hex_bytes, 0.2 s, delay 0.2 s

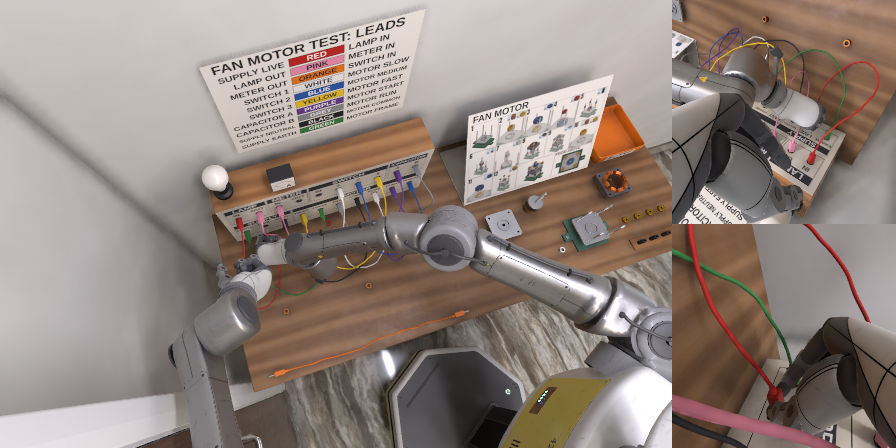R -197 1122 350, -23 67 71, -95 0 -31, 0, tips 17 39 134, 17 63 135, 7 48 67, -11 47 60. L -224 841 201, -64 51 58, -73 -64 -23, 9, tips 16 -32 134, 17 -69 135, 7 -47 80, -11 -44 71. Base. Camera 1187, -1 94 33, 100 1 0

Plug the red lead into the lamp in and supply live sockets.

7DA80582E800800800FFF800800800800800800800800800800800800800800800800800800E82800800800800800800800800800800800800800800800
